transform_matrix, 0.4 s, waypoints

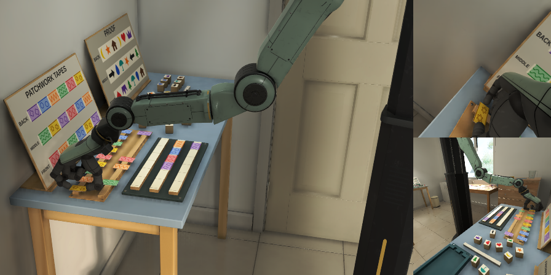R 665 256 806, 1 0 -100, 95 32 1, 26, tips 22 25 129, 22 87 131, 8 52 89, -13 48 80. Base. Camera -183 1212 1565, 40 -81 -43, -89 -45 3
matrix: -0.322 0.947 0.011 0.665 0.947 0.322 0.000 0.256 -0.004 0.010 -1.000 0.806; gripper: 0.026; thumb: 0.022 0.025 0.129; index: 0.022 0.087 0.131; middle: 0.008 0.052 0.089; ring: -0.013 0.048 0.080
base: 0.000 0.000 0.000

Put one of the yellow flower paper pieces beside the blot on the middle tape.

matrix: -0.322 0.947 0.010 0.665 0.947 0.322 0.000 0.256 -0.004 0.010 -1.000 0.806; gripper: 0.021; thumb: 0.022 0.028 0.128; index: 0.023 0.083 0.130; middle: 0.008 0.053 0.089; ring: -0.013 0.048 0.079
